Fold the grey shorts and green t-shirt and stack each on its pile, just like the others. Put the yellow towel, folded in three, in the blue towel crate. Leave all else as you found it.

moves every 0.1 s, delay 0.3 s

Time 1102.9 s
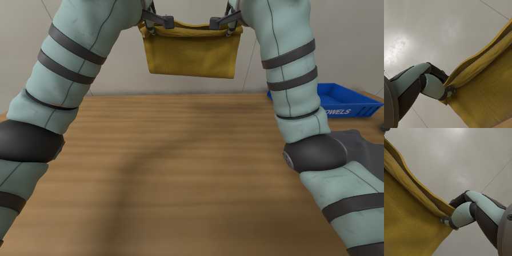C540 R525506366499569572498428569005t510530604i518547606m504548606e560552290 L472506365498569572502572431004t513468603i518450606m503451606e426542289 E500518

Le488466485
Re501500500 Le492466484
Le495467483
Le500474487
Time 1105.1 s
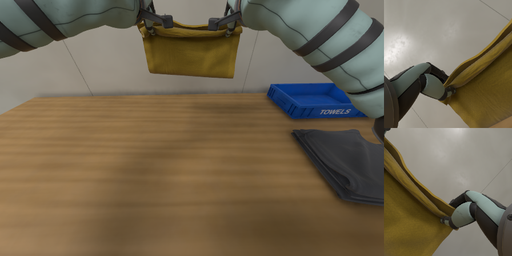C540 R525506366499569572498428569005t510530604i518547606m504548606e582528284 L472506365499569572502572431004t513468603i518450606m503451606e413512275 E500518

R501499498
hold
hold
hold
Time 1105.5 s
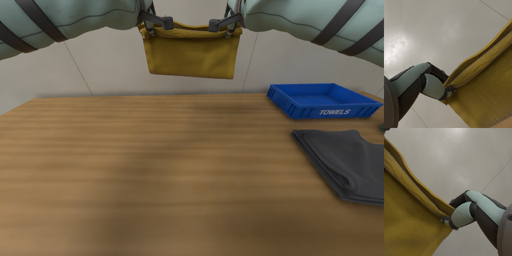C540 R525507366499569572498428569005t510530604i518547606m504548606e585514277 L472506365499569572502572431004t513468603i518450606m503451606e413512276 E500518

hold
hold
hold
hold
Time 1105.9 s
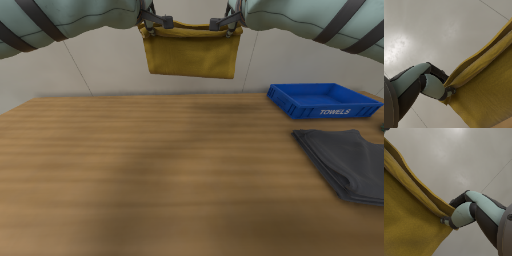C540 R525507366499569572498428569005t510530604i518547606m504548606e585513276 L472506365499569572502572431004t513468603i518450606m503451606e413512275 E500518

hold
hold
hold
hold
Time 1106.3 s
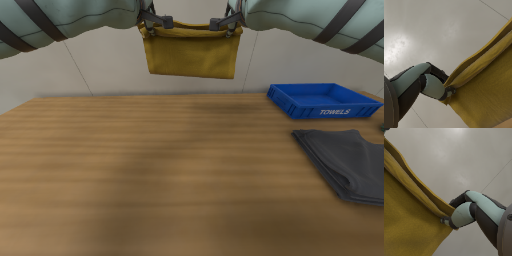C540 R525507366499569572498428569005t510530604i518547606m504548606e585513276 L472506365499569572502572431004t513468603i518450606m503451606e413512275 E500518

hold
hold
hold
hold
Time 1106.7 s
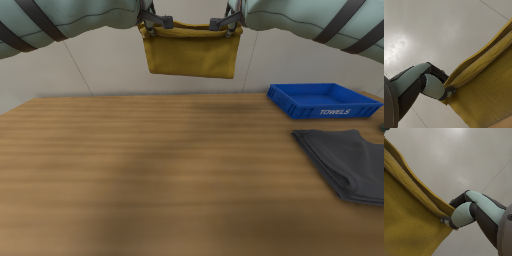C540 R525507366499569572498428569005t510530604i518547606m504548606e585513276 L472506365499569572502572431004t513468603i518450606m503451606e413512275 E500518

hold
hold
hold
hold
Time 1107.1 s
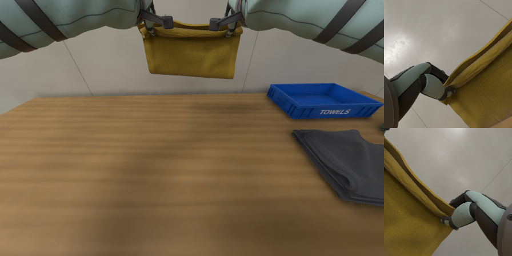C540 R525507366499569572498428569005t510530604i518547606m504548606e585513276 L472506365499569572502572431004t513468603i518450606m503451606e413512275 E500518

B500496500
B501490500
B502483500
B503477500
B503472501
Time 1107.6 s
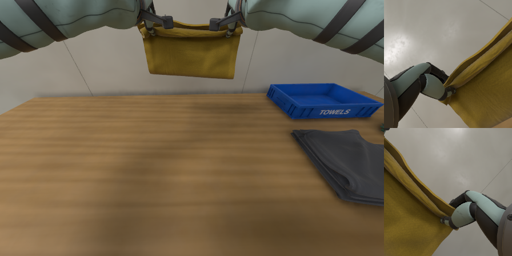C540 R525507366499569572498428569005t510530604i518547606m504548606e586513276 L472506365499569572502572431004t513468603i518450606m503451606e414512275 E500518

B503466501
B504461501
B505456501
B505451501
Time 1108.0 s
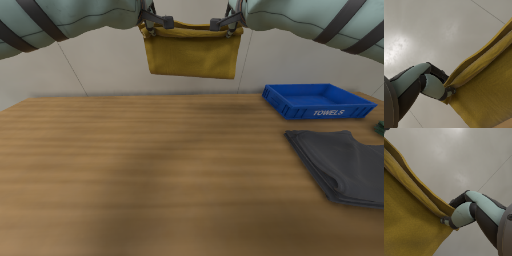C540 R525507366499570572498428570005t510530604i518547606m504548606e586513276 L472506365499569572502572431004t513468603i518450606m503451606e414512275 E500518

B506447501
B506442501
B506439501
B507437501
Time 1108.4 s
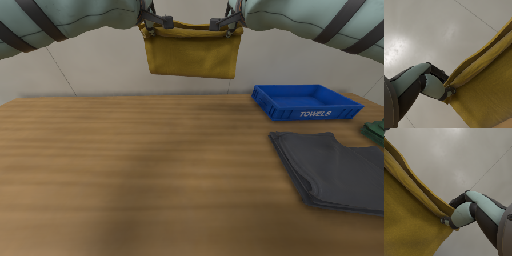C540 R525507366499569572498428569005t510530604i518547606m504548606e586513276 L472506365499569572502572431004t513468603i518450606m503451606e414512275 E500518

B507434501
B507431501
B508430501
B508430501
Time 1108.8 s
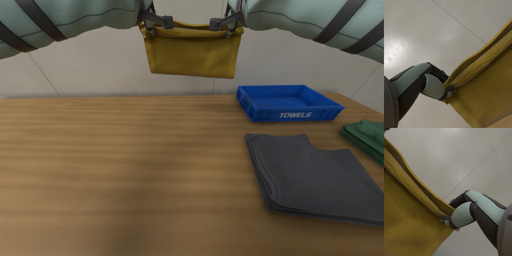C540 R525507366499569572498428569005t510530604i518547606m504548606e585513276 L472506365499569572502572431004t513468603i518450606m503451606e413512276 E500518

B507429501
B507429501
B508430501
B508432501
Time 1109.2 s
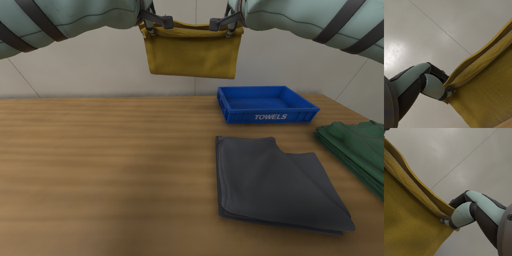C540 R525507366499569572498428569005t510530604i518547606m504548606e589513277 L472506365499569572502572431004t513468603i518450606m503451606e417512276 E500518

B507433501
B507435501
B506439501
B506442501
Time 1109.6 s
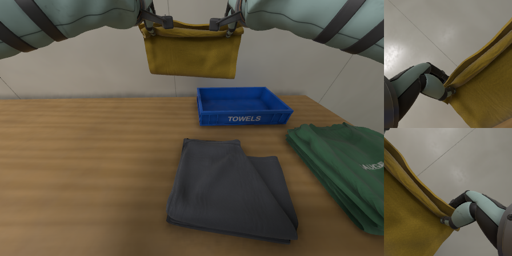C540 R525507366499569572498428569005t510530604i518547606m504548606e585513276 L472506365499569572502572431004t513468603i518450606m503451606e413512275 E500518

B506446501
B506450501
B505455501
B504460501
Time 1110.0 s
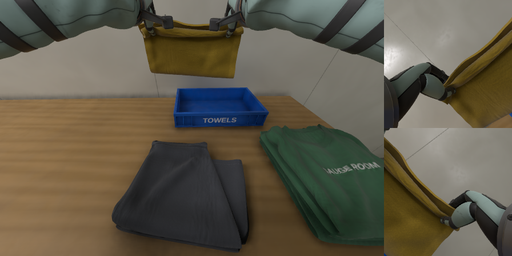C540 R525507366499569572498428569005t510530604i518547606m504548606e585513276 L472506365499569572502572431004t513468603i518450606m503451606e413512275 E500518

L497498498 B503465501
B503470501
B503476500
B502483500
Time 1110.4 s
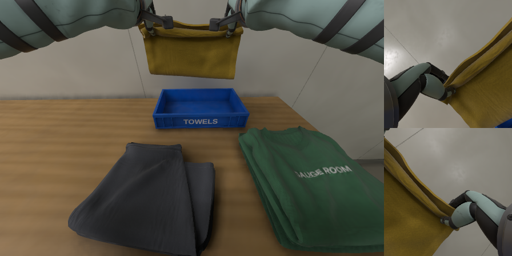C540 R525507366499570572498428570005t510530604i518547606m504548606e585513276 L472506365499569572502572431004t513468603i518450606m503451606e412512275 E500518

B501489500
B501494500
hold
hold
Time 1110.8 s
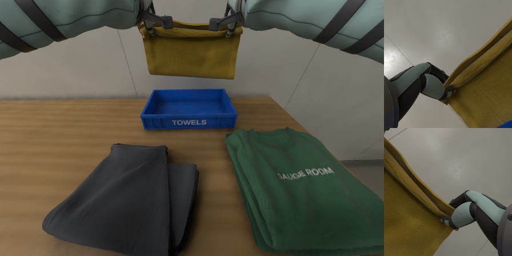C540 R525507366499570572499428569005t510530604i518547606m504548606e584513276 L472506365499569572502572431004t513468603i518450606m503451606e412512275 E500518

hold
hold
hold
hold
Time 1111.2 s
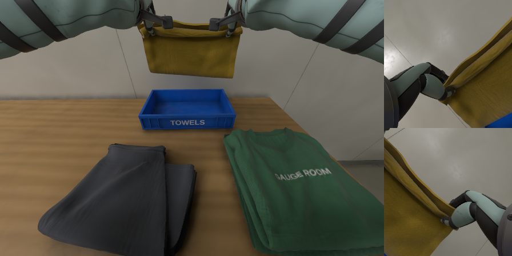C540 R525507366499569572498428569005t510530604i518547606m504548606e585513276 L472506365499569572502572431004t513468603i518450606m503451606e413512275 E500518

hold
hold
hold
hold
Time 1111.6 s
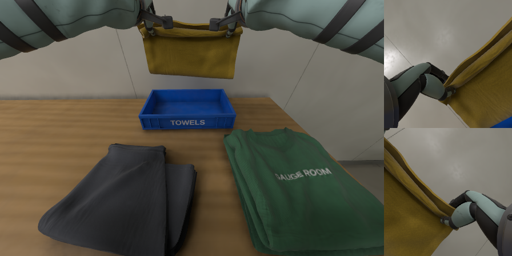C540 R525507366499569572498428569005t510530604i518547606m504548606e585513276 L472506365499569572502572431004t513468603i518450606m503451606e413512275 E500518

hold
hold
hold
hold
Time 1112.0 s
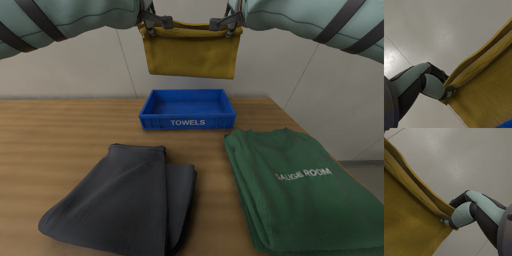C540 R525507366499569572498428569005t510530604i518547606m504548606e585513276 L472506365499569572502572431004t513468603i518450606m503451606e413512275 E500518

hold
hold
hold
hold
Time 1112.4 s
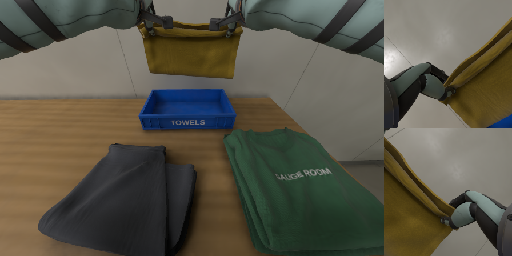C540 R525507366499569572498428569005t510530604i518547606m504548606e585513276 L472506365499569572502572431004t513468603i518450606m503451606e413512275 E500518

hold
hold
hold
hold
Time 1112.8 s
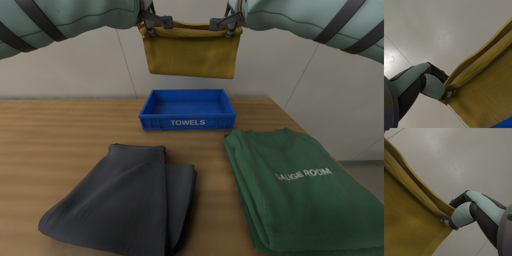C540 R525507366499569572498428569005t510530604i518547606m504548606e585513276 L472506365499569572502572431004t513468603i518450606m503451606e413512275 E500518

hold
hold
B501500502
B507502510
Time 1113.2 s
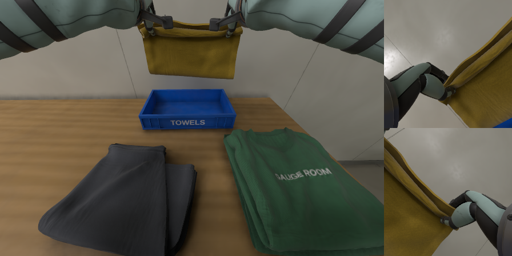C540 R525507366499569572498428569005t510530604i518547606m504548606e585513276 L472506365499569572502572431004t513468603i518450606m503451606e413512275 E500518

B513505518
B513505517
hold
hold
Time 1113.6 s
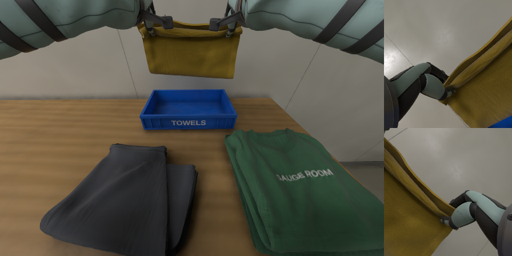C540 R525506366499569572499428569005t511530604i518547606m504548606e585513277 L472506365499569572502572431004t513468603i518450606m503451606e412512276 E500518

hold
hold
hold
hold
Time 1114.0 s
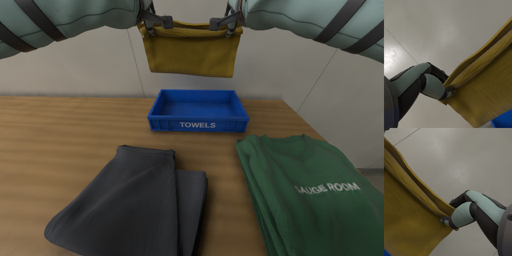C541 R525507365499570572498428570005t511530604i518547606m504548606e586512274 L472507365499570572502572430004t512468603i518450606m503451606e414512274 E500518

hold
hold
hold
hold
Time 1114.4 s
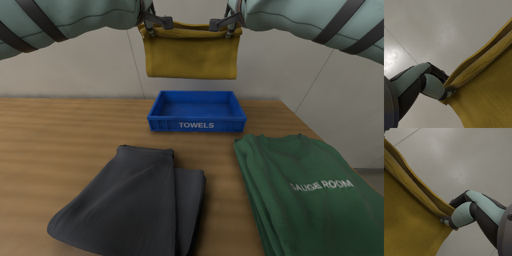C540 R525507366499570572498428570005t511530604i518547606m504548606e585513276 L472506366499569572502572431004t512468603i518450606m503451606e413512275 E500518

hold
hold
hold
R502501503 L502501503
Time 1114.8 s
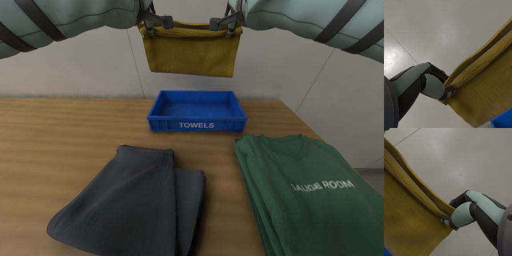C540 R525507366499569572498428569005t511530604i518547606m504548606e585513276 L472506365499569572502572431004t512468603i518450606m503451606e413512276 E500518

R504503507501500500500 L504504508501500500500
R505506511502501500500 L505507512502501500500
R506508514502501500500 L505508515
R506510516502501500500 L505510517502501500500
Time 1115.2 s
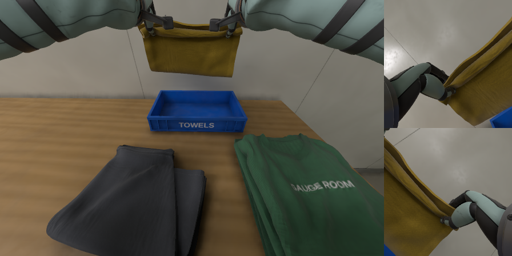C540 R525507367499569572498428569005t511530604i518547606m504548606e585513276 L472507366499569572502572431004t512468603i518450606m503451606e414512276 E500518

R506511517502501500500 L505512518502501500500
R506514518502501500500 L506514519503501500500
R506514519503501500500 L505516519503501500500
R505515520503501500500 L504516519503501500500
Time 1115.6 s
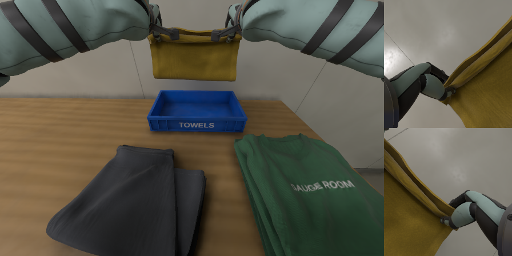C540 R528511373500568573499427568005t511530604i518547606m504548606e584517278 L474511373500568573501573432004t512468603i518450606m503451606e417516279 E500518

R504516520503501500500 L503516519
R502516519e486511509 L502517519502501500500e515512508
R501516519502501500500 L500518518503501500500
R500516520503501500500 L499518518503500500500
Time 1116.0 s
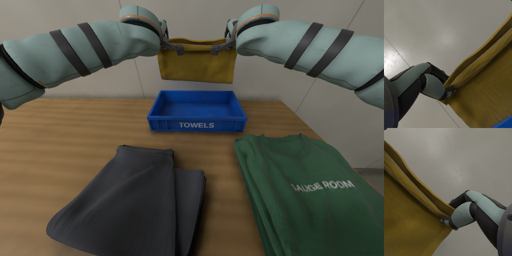C540 R530518383501566575500425566005t511530604i518547606m504548607e582522282 L477519383501566575499575434004t513468603i518450606m503451606e422521283 E500518

R501517522503500500500 L500519519502500500500
R501518522 L500520519502500500500
R501518520502500500500 L500520517503500500500
R501520516503500500500 L500520514
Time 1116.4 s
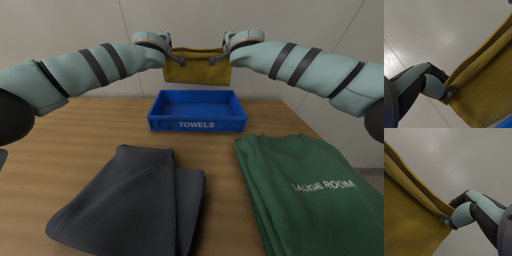C540 R531525391502564577501423564005t510530604i518547606m504548607e576527285 L477526391502564577499577436004t513468603i518450606m503451606e428526286 E500518

R500520512503500500500 L500522511502499500500
R500520508 L500522507502499500500
R501519504 L499521503
R501518501501500500500 L499520501501500500500e510514502
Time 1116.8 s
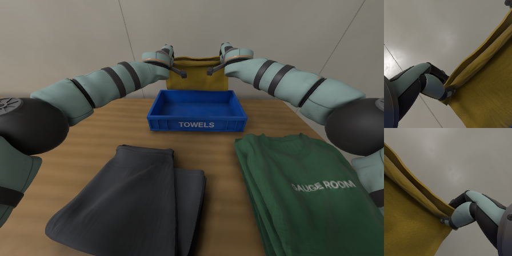C540 R531535402502562579501421562005t510530604i518547606m504548607e568534288 L478537400502562579498579438004t513468603i518450606m503451606e435534289 E500518

R500517499 L499517500e509511501
R500515498 L499515498
R500511498 L500512498
R501506498 L500506498
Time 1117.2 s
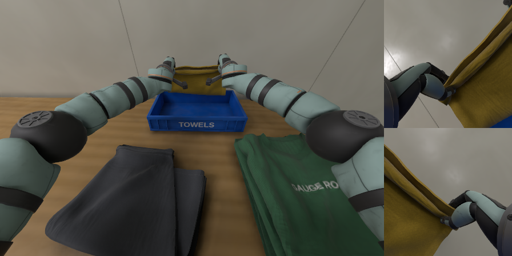C540 R531545406502560580501420560005t510530604i518547606m504548607e564540289 L478547404501560580499580440004t513468603i518450606m503451606e439540290 E500518

L499501497
hold
hold
hold
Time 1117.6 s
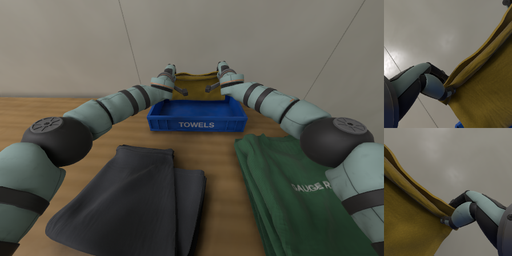C540 R531551406502560580501420560005t510530604i518547606m504548607e564543290 L478553404501560580499580440004t513468603i518450606m503451606e439543290 E500518

R500498497
hold
hold
hold
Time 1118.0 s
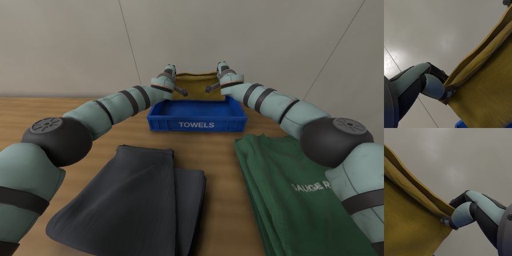C540 R531551406502560580501420560005t510530604i518547606m504548607e564543290 L478553404501560580499580440004t513468603i518450606m503451606e439543290 E500518

hold
hold
hold
hold
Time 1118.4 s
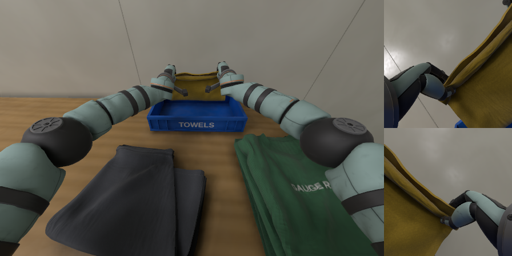C540 R531551406502560580501420560005t510530604i518547606m504548607e564543290 L478553404501560580499580440004t513468603i518450606m503451606e439543290 E500518

hold
hold
hold
hold
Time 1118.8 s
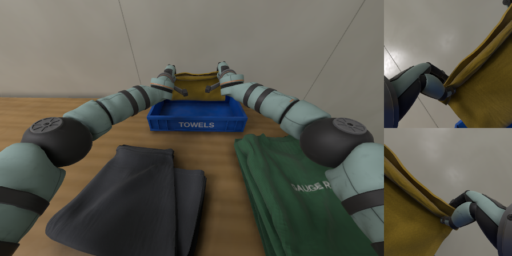C540 R531551406502560580501420560005t510530604i518547606m504548607e564543290 L478553404501560580499580440004t513468603i518450606m503451606e439543290 E500518

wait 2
R500502498500500500500 L499501498
R500506499 L499505500499500500500
R500508500499500500500 L499508501
R501509499498500500500 L499509500499500499500
R501510498 L499509499498500499500
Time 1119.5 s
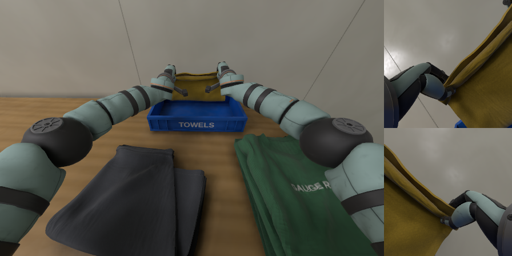C540 R531551406502561580501420561005t510530604i518547606m504548607e563544290 L478554405501560580499580440004t513468603i518450606m503451606e439544290 E500518

R500510498498500500500e488504500 L499509498498500500500
R500509497497500500500 L499509497497500500500
R500508494496500500500 L499509494496500500500
R501508488494500500500 L499508488494500500500
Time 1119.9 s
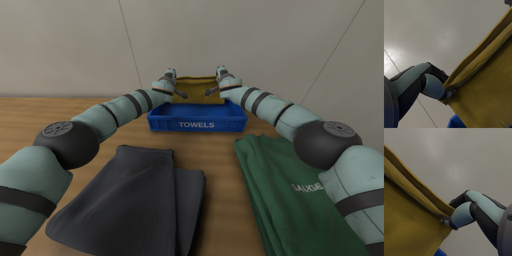C540 R531556407502562578501422562005t510530604i518547606m504548607e562546290 L478558406502562578499578438004t513468603i518450606m503451606e442546290 E500518

R501506483492500501500 L499506483492500500500
R500505481492500501500 L499505481492500500500
R500505481492500500500 L499505482492500500500
R500505482491500500500 L498504483491500501500e492492499
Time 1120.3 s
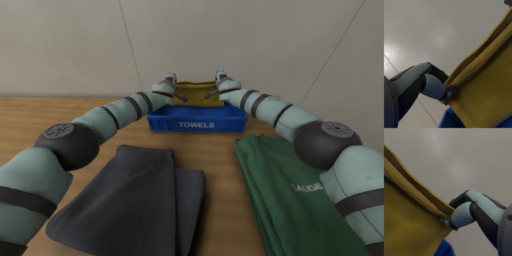C540 R531561406502568574501426568005t510530604i518547606m504548606e563545290 L478564404502568573499574432004t513468603i518450606m503451606e440547290 E500518

R500505482490500500500 L499503483490500500500
R500505483490500500500 L499504484490500500500
R500505484491500500500 L499504485491500500500
R500506484491500500500 L499505485491500500500
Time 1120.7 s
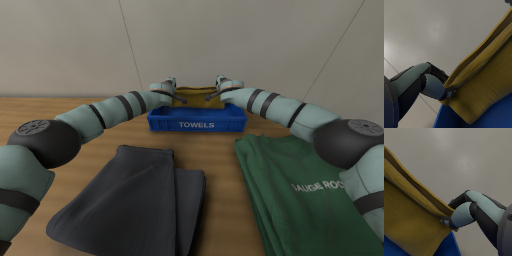C540 R531565398501576565502435576005t510529604i518546606m504547606e571543289 L477567397502577564498564424004t513468604i518451606m503452606e432543290 E500518

R500507485490500500500 L499506486490500500500
R500508486489500500500t506531485e498495500 L499507487489500501500
R500508486489500500500 L499508487489500501500t504472486
R500508486490500500500 L500508487490500500500
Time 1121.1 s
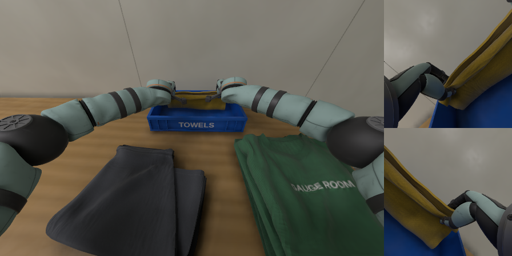C540 R531568392501584555502445584005t510529605i518546606m504547606e575541288 L477570391502584554499554416005t513469604i517451606m503452606e428541289 E500518

R500510487490500500500 L500508488490500500500m501511495
R500510488490500500500 L499509489490500500500
R500510489490500500500t506532485 L499509490491500500500
R500509490491500500500 L499509490491500500500
